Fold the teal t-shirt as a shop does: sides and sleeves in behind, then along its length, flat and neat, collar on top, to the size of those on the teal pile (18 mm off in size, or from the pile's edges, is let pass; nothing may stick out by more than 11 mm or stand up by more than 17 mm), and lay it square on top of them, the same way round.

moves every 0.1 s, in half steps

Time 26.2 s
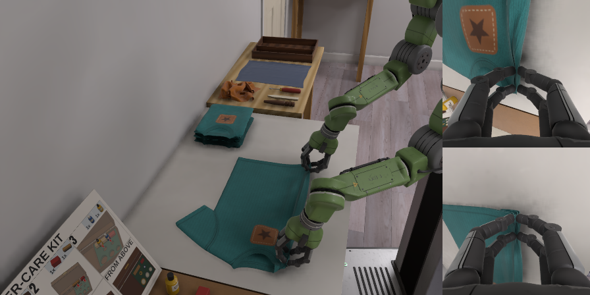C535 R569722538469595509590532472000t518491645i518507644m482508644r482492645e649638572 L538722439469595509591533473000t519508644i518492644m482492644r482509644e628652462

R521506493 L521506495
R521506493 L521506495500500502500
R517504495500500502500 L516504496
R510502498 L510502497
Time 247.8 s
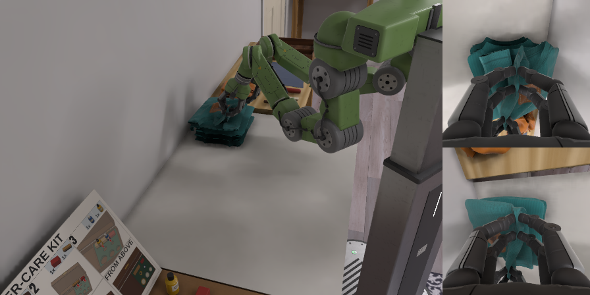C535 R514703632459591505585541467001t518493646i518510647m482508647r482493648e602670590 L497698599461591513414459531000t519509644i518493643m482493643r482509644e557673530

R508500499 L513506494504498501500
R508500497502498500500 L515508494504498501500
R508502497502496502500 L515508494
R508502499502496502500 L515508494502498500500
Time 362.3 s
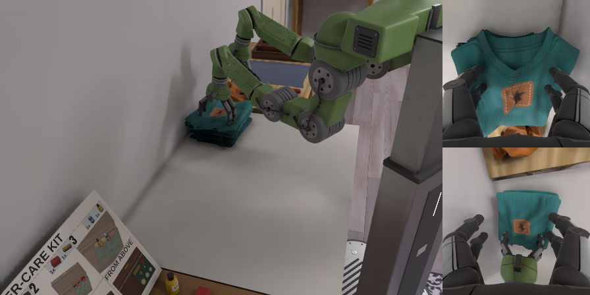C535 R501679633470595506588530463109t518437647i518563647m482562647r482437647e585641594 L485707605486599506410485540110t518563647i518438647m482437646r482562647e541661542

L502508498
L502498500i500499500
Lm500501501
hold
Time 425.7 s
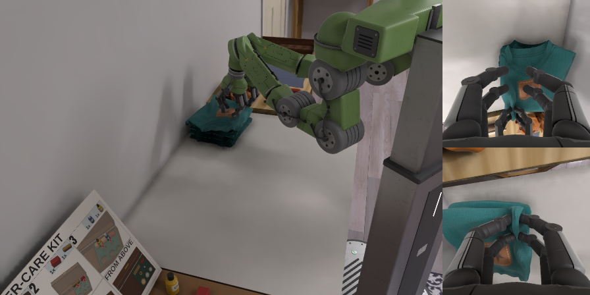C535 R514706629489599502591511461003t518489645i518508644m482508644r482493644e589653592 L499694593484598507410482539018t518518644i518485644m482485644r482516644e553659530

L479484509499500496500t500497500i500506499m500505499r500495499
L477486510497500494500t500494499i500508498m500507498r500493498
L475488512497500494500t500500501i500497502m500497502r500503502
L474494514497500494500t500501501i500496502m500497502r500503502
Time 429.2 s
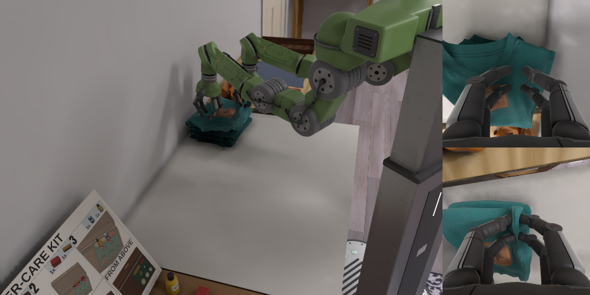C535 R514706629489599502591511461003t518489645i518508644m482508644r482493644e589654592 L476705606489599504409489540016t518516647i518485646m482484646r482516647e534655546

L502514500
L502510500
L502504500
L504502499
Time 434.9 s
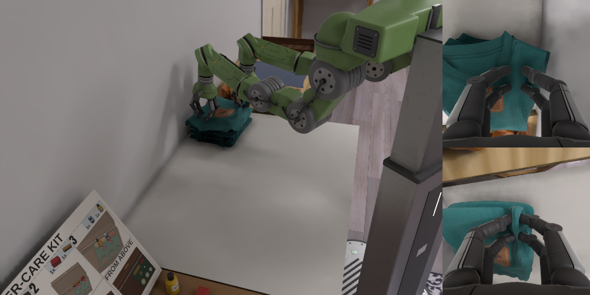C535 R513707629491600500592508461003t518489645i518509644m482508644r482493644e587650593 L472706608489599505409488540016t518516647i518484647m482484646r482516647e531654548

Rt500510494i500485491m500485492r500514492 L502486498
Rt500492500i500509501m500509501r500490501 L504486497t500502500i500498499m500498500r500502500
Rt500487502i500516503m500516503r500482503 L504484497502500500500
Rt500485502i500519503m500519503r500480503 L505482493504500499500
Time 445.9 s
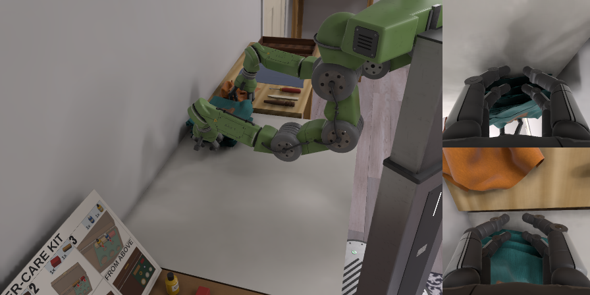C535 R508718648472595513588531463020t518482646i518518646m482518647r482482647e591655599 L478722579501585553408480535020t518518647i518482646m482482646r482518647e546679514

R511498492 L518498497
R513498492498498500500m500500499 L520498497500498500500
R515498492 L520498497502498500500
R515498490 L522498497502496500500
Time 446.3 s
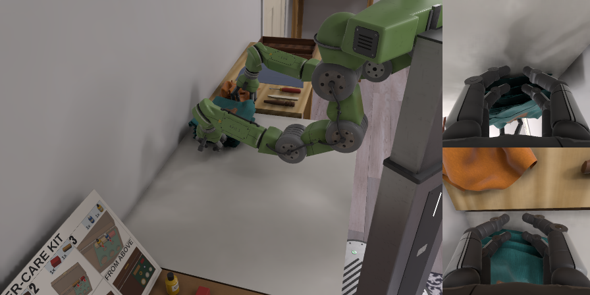C535 R511718648472595512588530463020t518482646i518518646m482518646r482482647e593658598 L481722578500584554408479533020t518518647i518482646m482481647r482518647e550680512

R515500490500498500500m500501500r500499499 L523498494
R515498490500496502500 L525498494500498500500m500497502
R517500489r500499500 L525500494500498500500
R517498489498498500500 L525500494500496500500
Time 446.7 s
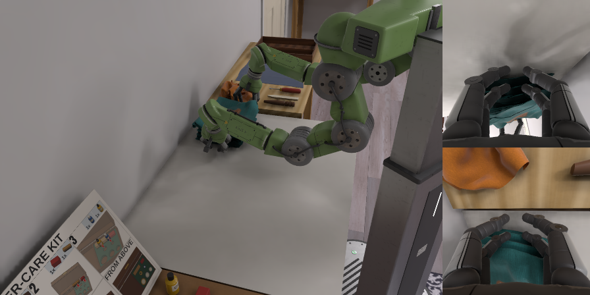C535 R514718646471595512589531465020t518482646i518518646m482518646r482482646e596663596 L485722576499585553407479531020t518518647i518482646m482482647r482518647e554681510

R519500489 L527500494m500497501
R517498489500496500500 L528500496500498500500
R519500489 L527498494500496500500r500500499
R517498489498498500500m500500501 L527498494
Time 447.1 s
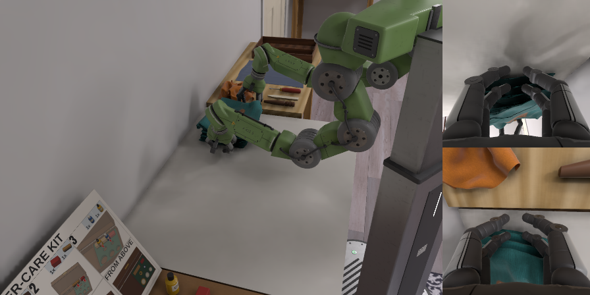C535 R517718645471595511589531467020t518482646i518518646m482518646r482482646e599666595 L490722574498585553406479529020t518518647i518482646m482482647r482518646e560681508

R519500489498498500500 L528498496502498500500
R519498489498496500500r500501500 L528498496502498500500
R518500487 L527498494500496500500
R516500487500498500500 L527498494
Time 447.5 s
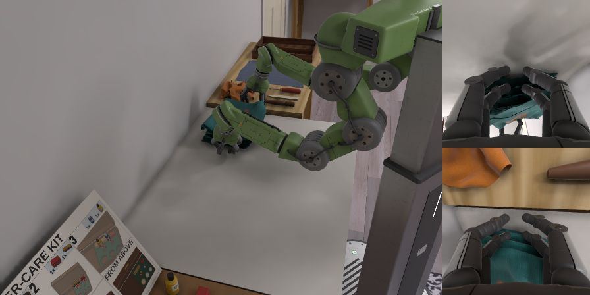C535 R521718644471595510590531469020t518482646i518518646m482518647r482482647e602669594 L496722573497585553406479527020t518518647i518482646m482482647r482518646e565682505

R517500489500498500500 L526498496502496500500m500496501r500500501
R515500490498498500500 L524498496
R515500490498498500500m500501500 L524498496500498500500
R515500490498498500500 L522498497500498500500
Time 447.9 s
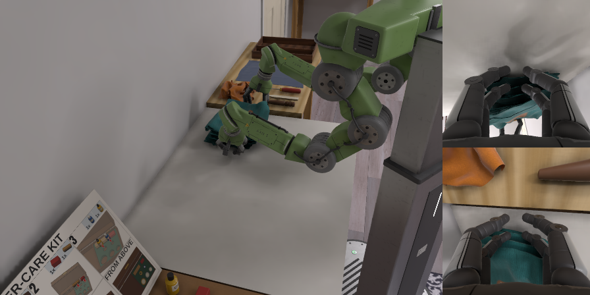C535 R523718643471595510591531471020t518482646i518518646m482517647r482482646e604672593 L500722571496585553405479525020t518518647i518482646m482482646r482518647e570682503

R515500490498498500500 L522498497
R513500490 L520498497502498500500
R511500492500498500500 L518498497
R509500493 L516498498500498500500
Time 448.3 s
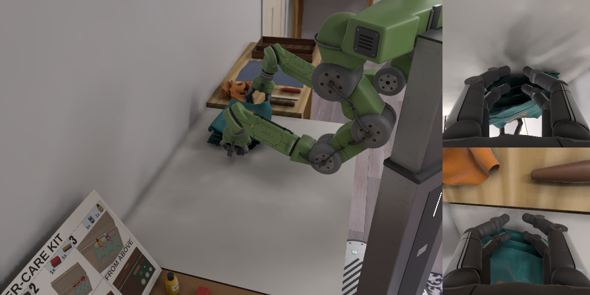C535 R526718642470595510591531473020t518482646i518518646m482518647r482482646e606673592 L503722570495584553405479524020t518518647i518482646m482481647r482518647e573682501

R509500493 L514500498
R507500493498498500500 L512498500500498500500
R505500493
Rr500500501 L504500501
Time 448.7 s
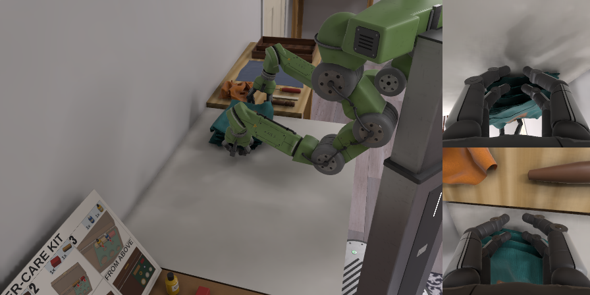C535 R527718642470595509591531474020t518482646i518518646m482518647r482482647e607674592 L505722569495585553405479523020t518518647i518482646m482481647r482518647e575682500

hold
Rr500499500
Rm500502499
R501500496 L502498500m500497502
R502500500m500502500 L501498496
R502498502498502500500 L501498492502498498500
R502498500500500500500 L502498500500500500500m500499500
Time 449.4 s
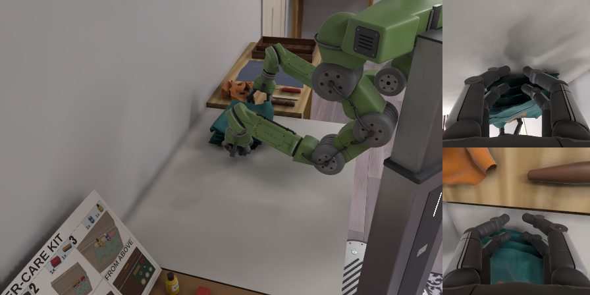C535 R527718642470595508591531473020t518482646i518518646m482518646r482482647e607674592 L505721569495584554405480523020t518518647i518482646m482479648r482518647e575682500

Lm500502499
Lm500503498
Rm500501501
hold
Rt500499500i500501500m500502501
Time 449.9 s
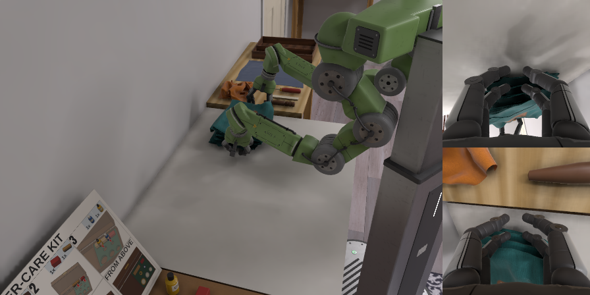C535 R527718642470595509591531474020t518482646i518518646m482519647r482482647e607674592 L505721569495585553405480523020t518518647i518482646m482482646r482518647e575682500

R502498500 L501498496
L502498500
hold
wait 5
L502500498
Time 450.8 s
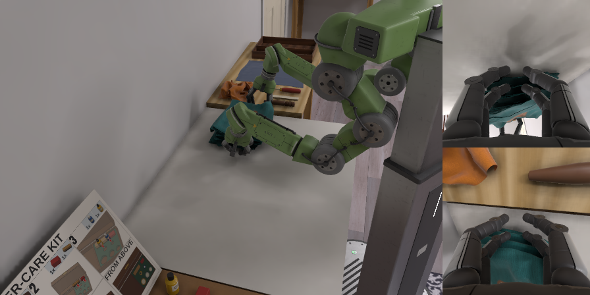C535 R527718642470595509591531474022t518481646i518519647m482519647r482482647e607674592 L505721569495585553405480523020t518518647i518482646m482482646r482518647e575682500

hold
R502498502 L502498498
L501498496
R504498501m500501500
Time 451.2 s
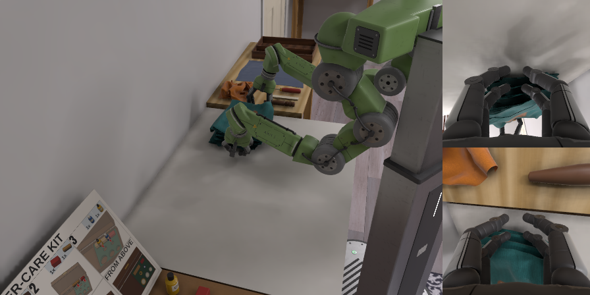C535 R527718642470595509591531474022t518481646i518519647m482520647r482482647e607674592 L505721569495585553405480523020t518518647i518482646m482482646r482518647e575682500

R504498501m500499499 L501498496
R502498502
R502498502m500499500 L499498496
R502498500 L502498500
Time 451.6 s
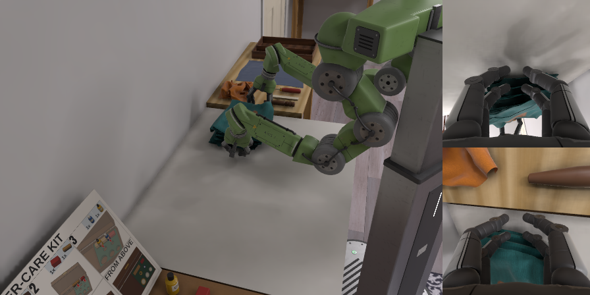C535 R527718643470595509591531474022t518481646i518519647m482519646r482482647e607674593 L504721568495585553405480523020t518518647i518482646m482482646r482518647e575682500

hold
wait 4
L500496500
R502496502 L498494500498500500500
R503494504 L496492499
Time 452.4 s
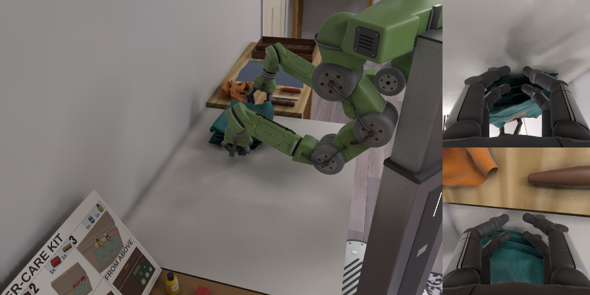C535 R527718643470595509591531474022t518481646i518519647m482519647r482482647e607673593 L504721568495585553405480523020t518518647i518482646m482482646r482518647e575682500

R505494505 L496492501
R505494503 L498490500498500498500
R502490502 L498488500
R502488500500502500500 L496484501498500500500
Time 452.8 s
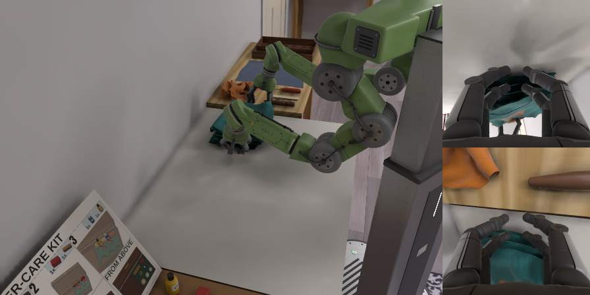C535 R527717644470595509591531474022t518481646i518519647m482519647r482482647e607673593 L503719569496586552405481524020t518518647i518482646m482482646r482518647e573681501

R502486500t500498500i500502500m500502500r500497500 L496484501498500500500
R502482498500500498500 L494484501498498498500
R502478498t500497500i500503500m500503500r500497500 L494482503496498499500
R500474498499500496500t500497500i500504500m500504500r500496500 L496478503494500499500
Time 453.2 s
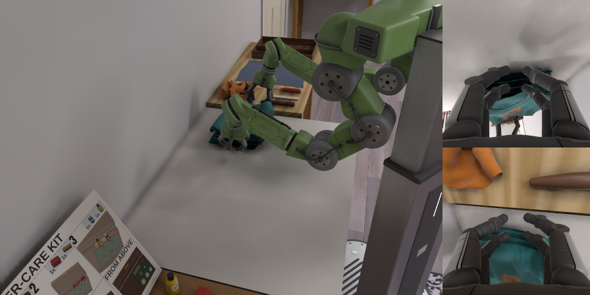C535 R527713644471595509591530473026t518479646i518521647m482521647r482479647e606671594 L502716569496587550404482523020t518518647i518482646m482482646r482518647e570680503

R499468496r500497500 L496474503492500499500
R501464496500500498500t500495500i500505500m500505500r500495500 L496470503490500500500
R501466496498500498500t500497500i500503500m500503500r500497500 L497466505490500500500t500502500i500498500m500498500r500502500
R501464496498500498500t500494500i500506500m500506500r500494500 L497466505490500500500
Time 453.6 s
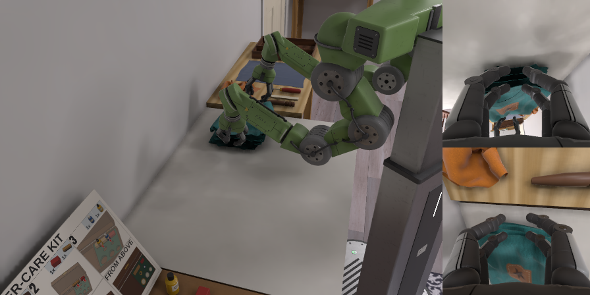C535 R527706643473596508592528473035t518474646i518525647m482526647r482475647e604668594 L500710570496590543404484524020t518518647i518482646m482482646r482518647e566676505

R501466496499500496500t500498500i500503500m500503500r500497500 L495464505490500500500t500503500i500497500m500497500r500503500
R499466494499500496500t500494500i500507500m500506500r500493500 L495464507490502498500t500503500i500497500m500497500r500503500
R499468494497500496500t500498500i500503500m500502500r500497500 L497468507490502498500i500497500r500503500e473484522
R499470492497500496500t500493500i500507500m500507500r500493500 L495470509488500498500t500503500i500497500m500497500r500503500e467492525
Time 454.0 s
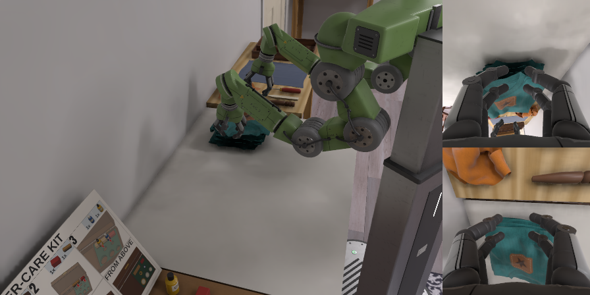C535 R527699642476597507593525472046t518469646i518531647m482531647r482469647e601663595 L499702571498593536404488526027t518522647i518479646m482478646r482521647e561672509

R496470488497498494500t500498500i500502500m500503500r500498500 L496472511486500498500i500497500r500503500
R494470487497500494500t500493500i500507500m500508500r500493500 L496474513486500498500t500504500i500496500m500496500r500504500
R492472485497500494500t500498500i500502500m500503500r500498500 L496474515485500496500t500502500i500497500r500503500e468478531
R492472485497500496500t500493500i500508500m500507500r500493500 L497474519485500496500t500504500i500496500m500496500r500504500
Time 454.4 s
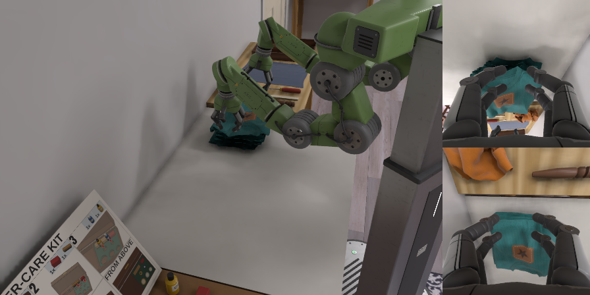C535 R525693639480598505594521472056t518464646i518536647m482537647r482464647e598658596 L497697573500597525404493527035t518525647i518475646m482475646r482525647e554667515

R489472483497500496500t500498500i500502500m500502500r500498500 L495476523486500498500t500502500
R489472481497500494500t500493500i500507500m500507500r500492500 L497478523488500498500t500504500i500496500m500496500r500504500
R489474479497500494500t500498500i500502500m500502500r500497500 L498478525487502496500t500502500r500502500
R489476479497500496500t500493500i500507500m500507500r500492500 L498478527487502496500t500504500i500496500m500496500r500504500
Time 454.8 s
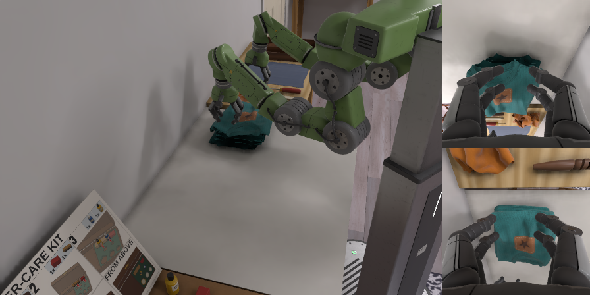C535 R522687635483599503594517472067t518458646i518541647m482542647r482458647e594652595 L496693578503599515404499528042t518529647i518471647m482471647r482529647e549660522

R488476477497498496500t500498500i500503500m500502500r500498500 L498480527488500498500t500502500i500498500m500498500r500502500
R489478479497500496500t500493500i500508500m500507500r500493500 L500482526490500500500t500504500i500496500m500496500r500505500
R489478479497500496500t500498500i500503500m500503500r500498500 L500484526490500500500t500502500i500498500m500498500r500502500
R489478479497500496500t500493500i500507500m500508500r500493500 L498486527490500498500t500505500i500495500m500495500r500505500
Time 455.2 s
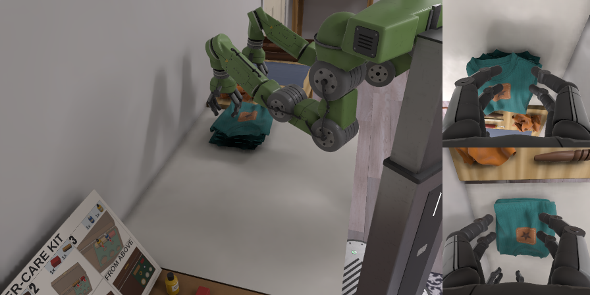C535 R519683631486599501595513472078t518453646i518547647m482547647r482453647e591646594 L495689584505600506404503528049t518533647i518468646m482468647r482533647e545652529

R489480481499500496500t500498500i500502500m500503500r500498500 L498486525490500498500t500502500i500498500m500498500r500502500
R491482481t500493500i500507500m500507500r500493500 L499488522492500499500t500505500i500495500m500495500r500505500
R491484483498500498500t500493500i500507499m500507499r500493499 L501488520494500499500
R497490490 L502492512
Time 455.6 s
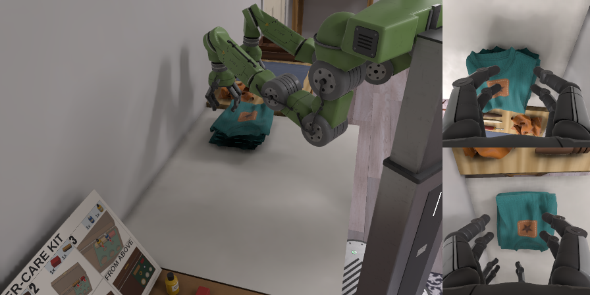C535 R516679627489599500595511471090t518446647i518553647m482553647r482447647e588642593 L494687589507600499404507528057t518537647i518464646m482464647r482537647e541646536

Ri500504500r500496500 L503496504498500500500
L504498499
Rm500501500
Lt500498500i500502500m500502500r500498500
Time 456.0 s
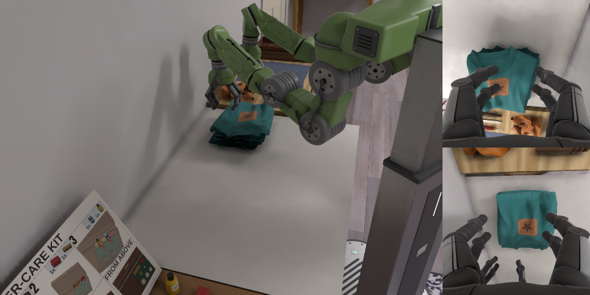C535 R516679627489599500595511471098t518443647i518557647m482557646r482443647e588641593 L494686590507600498404507528060t518538647i518462646m482462646r482538647e541645537

L498504502t500495499i500506499m500506499r500493499
L495510505t500498500i500502500m500501500r500498500
L491514507500500498500
L489516510
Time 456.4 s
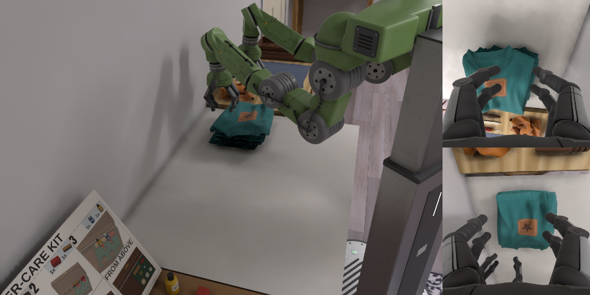C535 R516679627489599500595511471098t518443647i518557647m482557646r482443647e588641593 L492689591508600497404508528054t518536647i518465646m482464646r482535647e539647538

L489518510500500498500m500499500e482504513
L487520510500500498500t500498500i500501500m500502500r500499500e484504513
R506498497 L487522510500500498500t500495499i500507499m500507499r500492498
L487522510500500498500t500498500i500502500m500502500r500498500
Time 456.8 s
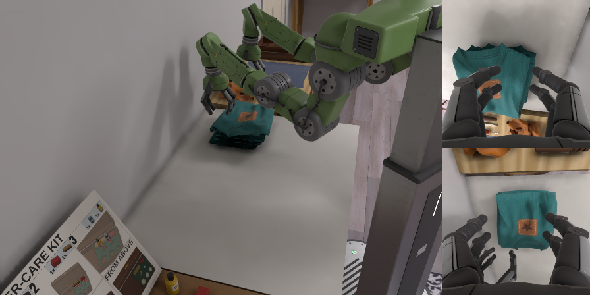C535 R516679626489599500595511471098t518443647i518557647m482557646r482443647e588642593 L489694594510599496405511528049t518533646i518468646m482467646r482532646e536648541

L487522510502500498500t500495499i500508499m500507499r500492499
L489522510501500496500t500501501i500498501m500498501r500503501
L491522507
L493522505500500498500
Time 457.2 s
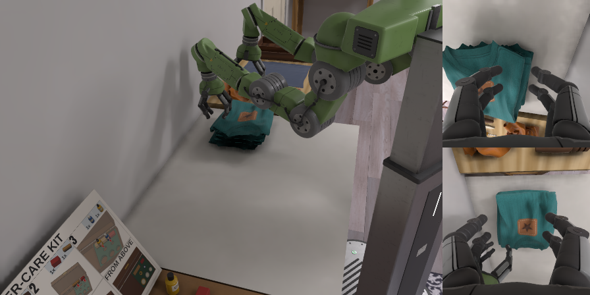C535 R516679626489599500595511471098t518443647i518557647m482557646r482443647e588642593 L486700596513599497405513528049t518533647i518468647m482467647r482532647e532650543

R504498499 L497522505500500498500t500501500i500498500
L498520502500500498500
L500518502500500498500
L502518500500500498500
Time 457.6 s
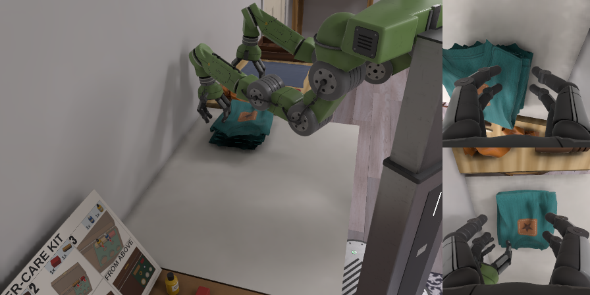C535 R516679626489599500595511471098t518443647i518557647m482557646r482443647e588642593 L485705597515599496405516528051t518534647i518467647m482466647r482533647e530651545

L504516499
L504514499500500500500
L504512499
L504512499500500500500
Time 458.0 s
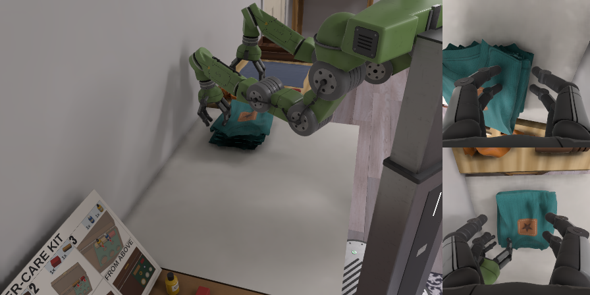C535 R516679626489599500595511471098t518443647i518557647m482557646r482443647e588642593 L485708597516599496405516528051t518534647i518467647m482466647r482533647e530653545

L504510499500500498500
L502508498
L502506498
L504504499
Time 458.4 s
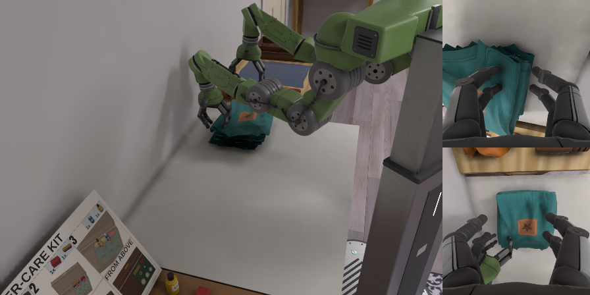C535 R516679626489599500595510471098t518443647i518557647m482557646r482443647e588642593 L485710597517598495406518528051t518534647i518467647m482466647r482533647e530654545

hold
hold
hold
L504502497t500499500i500501500m500501500r500499500
L505502495500500502500
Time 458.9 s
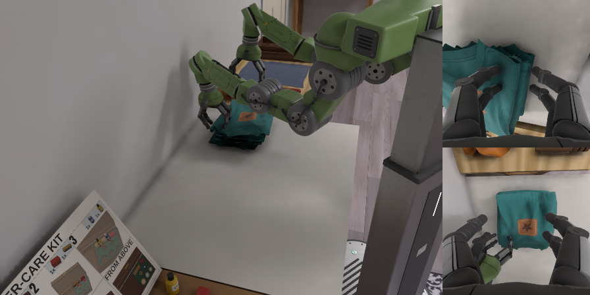C535 R516679626489599500595510471098t518443647i518557647m482557646r482443647e588642593 L486711596517598496406517528050t518533647i518467647m482467647r482533647e530655545

L508502497501500504500t500495499i500506499m500507499r500493499
Lt500498500i500502500m500502500r500498500
L506502497498500502500t500494498i500509498m500509498r500491498
Lt500488497i500517496m500517496r500484496
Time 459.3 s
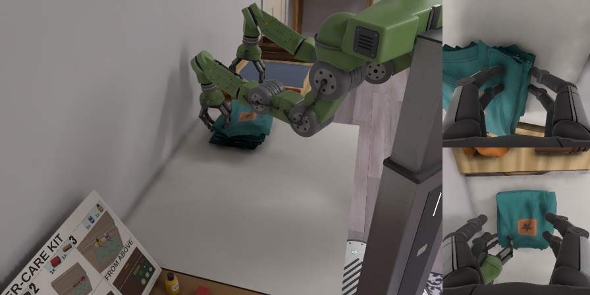C535 R516679626489599500595511471098t518443647i518557647m482557646r482443647e588642593 L486711596515599495405516528040t518528646i518472646m482471646r482527646e531656544

Lt500485496i500522494m500522494r500479494
L502500498500500500500t500486497i500520494m500522494r500481494
Lt500493499i500511498m500512498r500491498
Li500503500m500504500r500497500
